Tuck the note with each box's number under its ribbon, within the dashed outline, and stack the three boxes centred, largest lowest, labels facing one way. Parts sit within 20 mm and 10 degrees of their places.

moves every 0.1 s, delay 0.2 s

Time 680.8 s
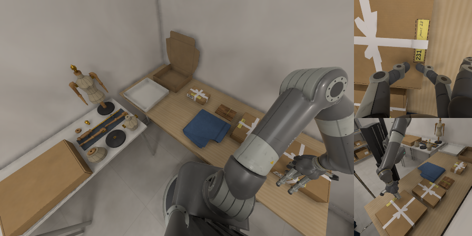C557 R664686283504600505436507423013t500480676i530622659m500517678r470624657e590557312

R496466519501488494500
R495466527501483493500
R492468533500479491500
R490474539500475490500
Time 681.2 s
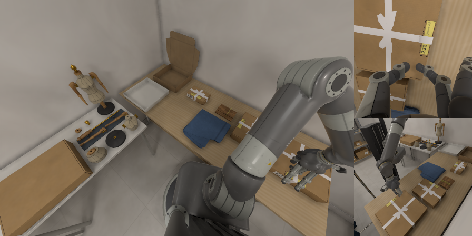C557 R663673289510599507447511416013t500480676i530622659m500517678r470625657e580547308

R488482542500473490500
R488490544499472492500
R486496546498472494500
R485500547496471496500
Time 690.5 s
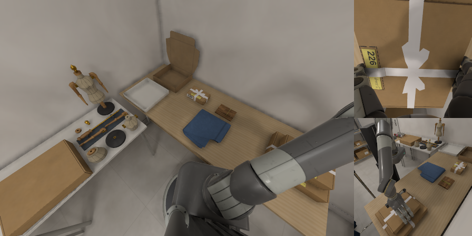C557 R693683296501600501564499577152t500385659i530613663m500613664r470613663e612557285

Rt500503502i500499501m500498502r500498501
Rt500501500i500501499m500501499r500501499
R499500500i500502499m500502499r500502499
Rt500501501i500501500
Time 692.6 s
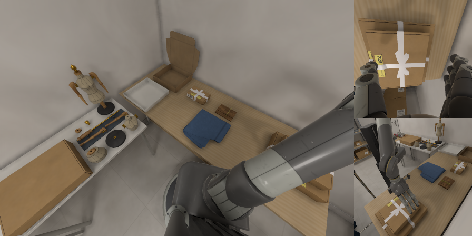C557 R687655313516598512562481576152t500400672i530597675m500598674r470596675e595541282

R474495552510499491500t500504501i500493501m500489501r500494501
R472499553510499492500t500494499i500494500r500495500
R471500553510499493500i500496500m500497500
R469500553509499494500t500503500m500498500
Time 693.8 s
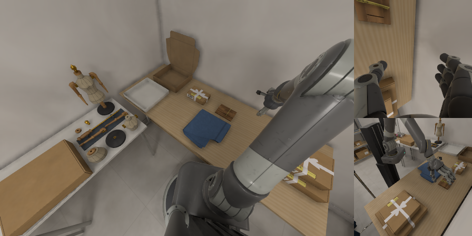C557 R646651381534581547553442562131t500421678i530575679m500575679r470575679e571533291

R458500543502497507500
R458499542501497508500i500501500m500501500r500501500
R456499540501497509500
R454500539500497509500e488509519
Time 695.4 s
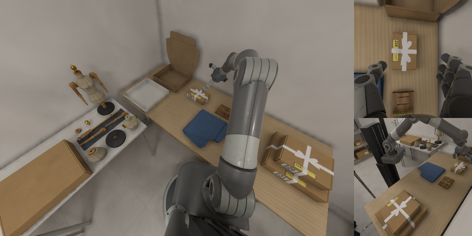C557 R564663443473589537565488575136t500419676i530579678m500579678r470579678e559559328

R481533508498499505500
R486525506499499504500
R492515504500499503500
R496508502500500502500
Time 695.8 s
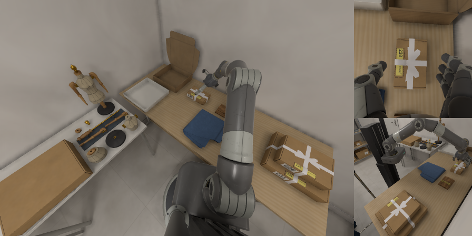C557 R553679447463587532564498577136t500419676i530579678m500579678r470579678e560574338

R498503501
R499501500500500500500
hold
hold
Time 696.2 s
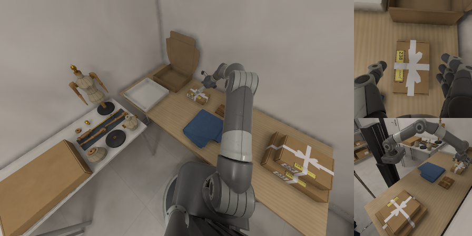C557 R551682448461587532563500577136t500419676i530579678m500579678r470579678e560578340

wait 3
R500509499
R499519499
R499524499
R500523499500501500500
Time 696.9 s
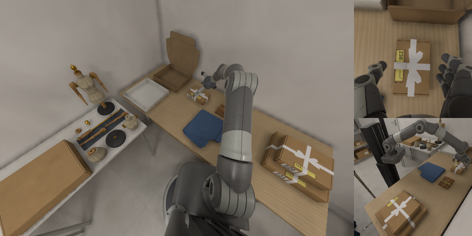C556 R551685448461587532563500577136t500419676i530579678m500579678r470579678e560579340

R501522499
R500519500t500505500i500495500m500495500r500495500
R500515500i500494500m500494500r500494500
R500511500i500494500m500494500r500494500
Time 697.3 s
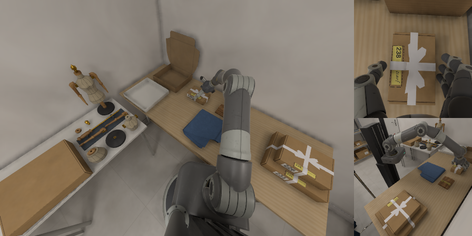C557 R551695448461587532564500577136t500420676i530579678m500579678r470579678e561585342

R500506499t500502500i500494500m500494500r500494500
Rt500502500i500494500m500494500r500494500
Rt500502500i500494500m500494500r500494500
Rt500503500i500494500m500494500r500494500
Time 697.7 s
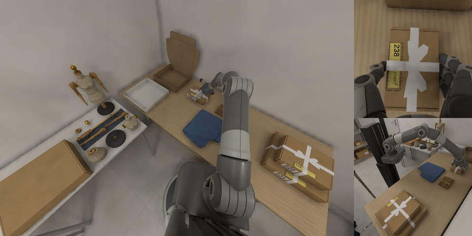C557 R551699448462587532564500577123t500424676i530571678m500571678r470571678e562588343

Rt500504500i500494501m500494501r500494501
Rt500501500i500498500m500499500r500499500
Rt500506501i500497501m500497501r500497501
Rt500513502i500494501m500494501r500494501
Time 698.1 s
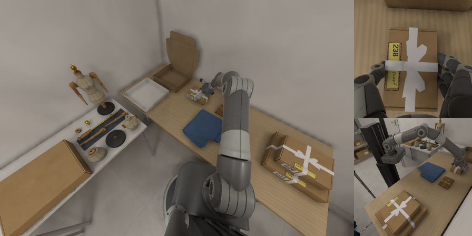C557 R551699448462587532564500577117t500426676i530566678m500566678r470566678e562588343

R500498501t500518502i500492501m500492501r500491501
R500496500m500492501
R500493500t500517501i500489500m500490500r500489500
R500490500m500489500
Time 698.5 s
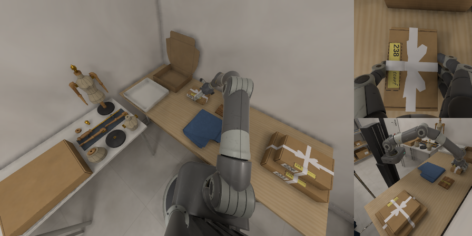C557 R551699448462587532564500577114t500428676i530565678m500566678r470566678e562588343

R500486500t500515501
R500481500
R500475500
R500472500
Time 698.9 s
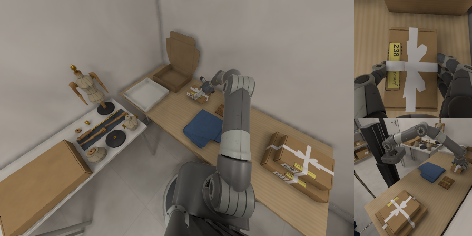C557 R551694448462587532564500577112t500429676i530564678m500564678r470565678e561585342

R500472500
R501475500
R501480499
R500486500
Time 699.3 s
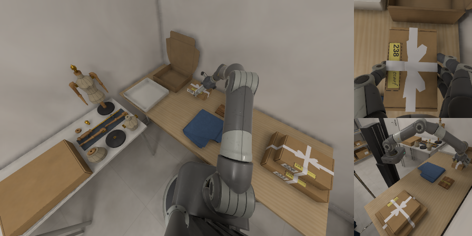C557 R551682448462587532564500577113t500428676i530564678m500564678r470565678e560578340

R500493500
R500498500
hold
hold
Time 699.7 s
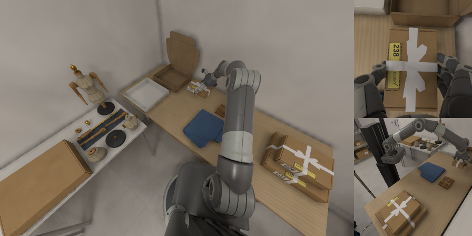C557 R551677448462587532564500577113t500428676i530564678m500564678r470565678e560575338

R511492495
R523484491
R532478488
R533478486
R536480484e513487489
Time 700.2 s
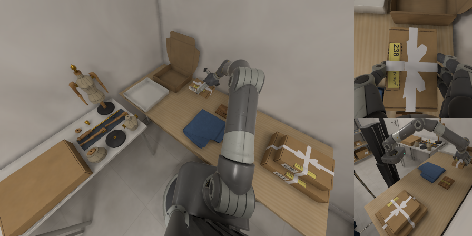C557 R556674446462587532564500577113t500428676i530564678m500564678r470565678e562572336

R539483482
R541488481
R542493479
R543496477
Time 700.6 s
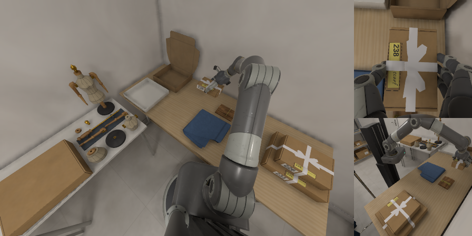C557 R572665439462587532564500577113t500428676i530564678m500564678r470565678e568566331

R542498476
R541499476
R541499475
R541499473
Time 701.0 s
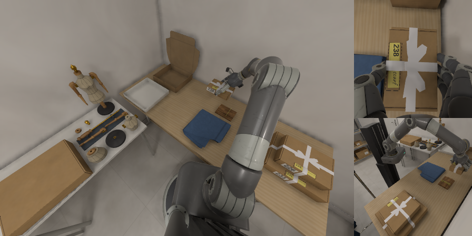C557 R591663429462587532564500577113t500428676i530564678m500564678r470565678e577564326

R539500472
R538500472
R538499471
R538499470
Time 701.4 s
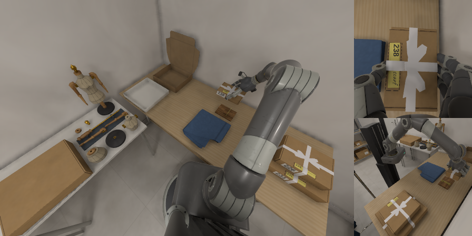C557 R609663417462587532564500577113t500428676i530564678m500564678r470565678e586562320

R536500468
R535500468
R535499467
R535499466
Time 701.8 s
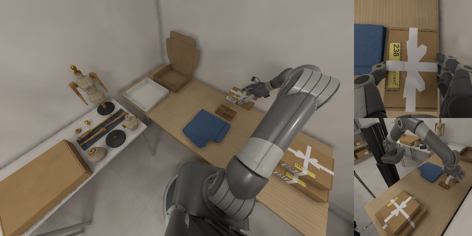C557 R625663404462587532564500577112t500428676i530564678m500564678r470565678e593561314

R533500466
R532500465
R532500464
R531499463
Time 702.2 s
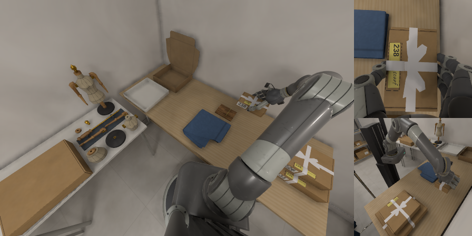C557 R641663389462587532564500577112t500428676i530564678m500564678r470565678e601561307

R530499463
R529499462
R528500461
R527500461
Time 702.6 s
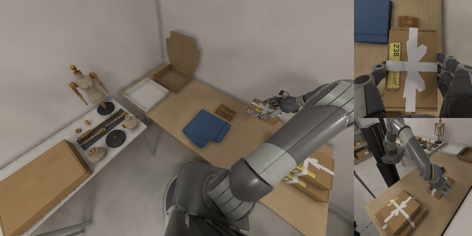C557 R655663372462587532564500577112t500428676i530564678m500564678r470565678e607562300

R526500460
R525500459e511504486
R524500459
R523500459
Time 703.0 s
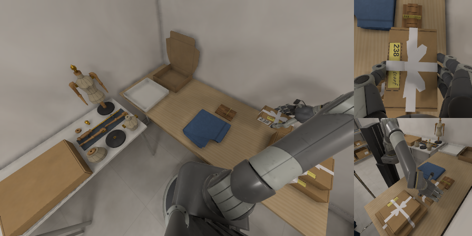C557 R667663355462587532564500577112t500428676i530564678m500564678r470564678e613563292

R523499458
R522499457
R520500457
R520500456
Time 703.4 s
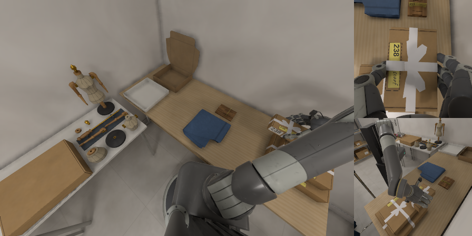C557 R678663336462587532564500577112t500428676i530564678m500564678r470564678e618564285

R519499456
R517499456
R515500458
R513503463
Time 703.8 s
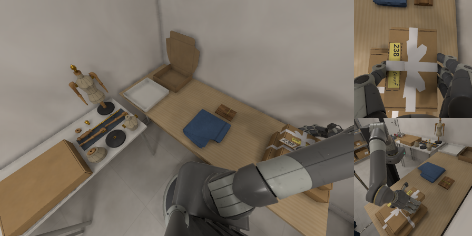C557 R687663316462587532564500577112t500428676i530564678m500564678r470564678e623567276

R511506468t500517502i500491501m500491501r500491501
R508508478
R504510487
R502511494500500500500
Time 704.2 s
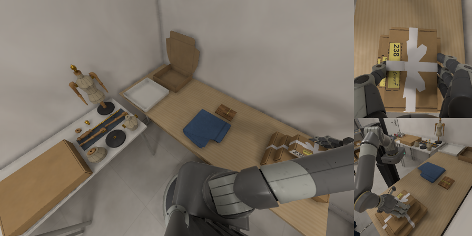C557 R693664299462587532564500577113t500428676i530564678m500564678r470565678e627570268

R501509498
R500506499
R499504500t500512501i500493500m500493500r500492500
Rt500504500i500497500m500497500r500497500
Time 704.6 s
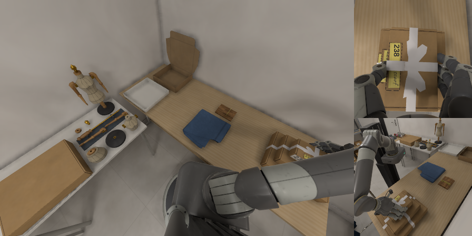C557 R694669296462587532564500577113t500429676i530565678m500565678r470565678e629573266

Rt500499500i500501500m500501500r500501500
Rt500498500i500502500m500502500r500502500
R500499500t500497500i500503500m500503500r500503500
Rt500497500i500504500m500504500r500504500
Rt500491500i500512500m500511500r500511500
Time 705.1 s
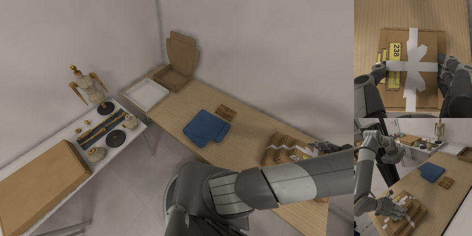C557 R694670296462587532564500577117t500426676i530567678m500567678r470567678e629574266

Ri500510500
Rt500496500
hold
hold
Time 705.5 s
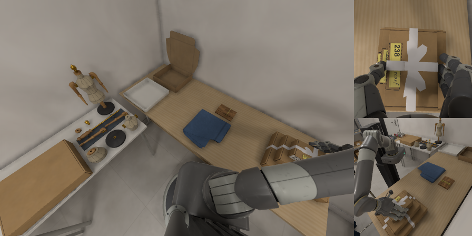C557 R694670296462587532564500577134t500419676i530577678m500576678r470577678e629574266

hold
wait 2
R499489500t500493500i500508500m500508500r500508500
R498478499t500493502i500508501m500508501r500508501
R495472498
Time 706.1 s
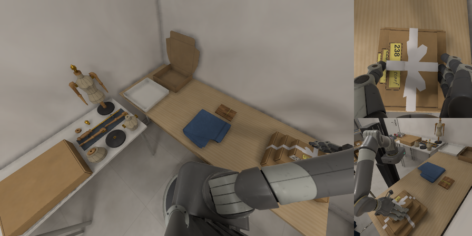C557 R694670296462587532564500577137t500418675i530579678m500579678r470579678e629574266

R492470497i500506500m500505500r500505500
R488468496t500496499
R484466494i500503499
R482466493
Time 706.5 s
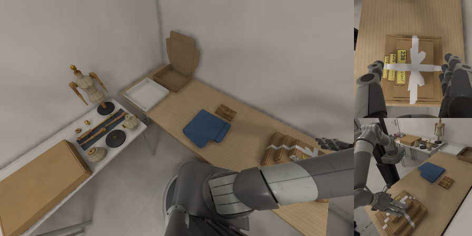C557 R691657295462587532564500577152t500411677i530589678m500589679r470589678e625567266

R482469493
R486476495
R489483496
R493490498
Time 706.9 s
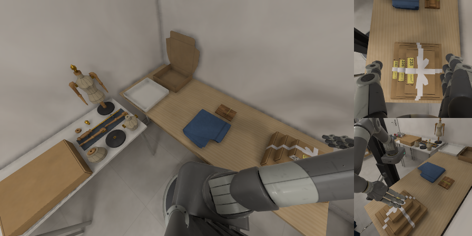C557 R684643292462587532564499577152t500408676i530591678m500590678r470590678e617555264

R497494499
hold
hold
hold
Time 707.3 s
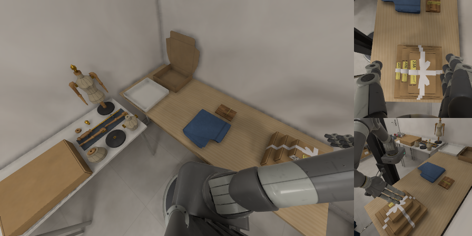C557 R681639291462587532564500577152t500408676i530591678m500590678r470590678e613551263

hold
hold
hold
hold
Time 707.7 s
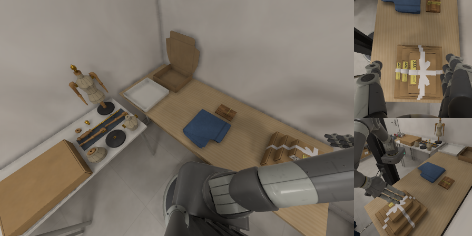C557 R681639291462587532564500577152t500408676i530591678m500590678r470590678e613551263

hold
hold
hold
hold
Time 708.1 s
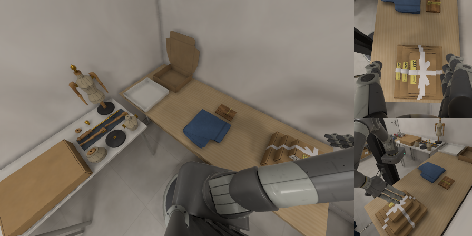C557 R681639291462587532564500577152t500408676i530591678m500590678r470590678e613551263

done
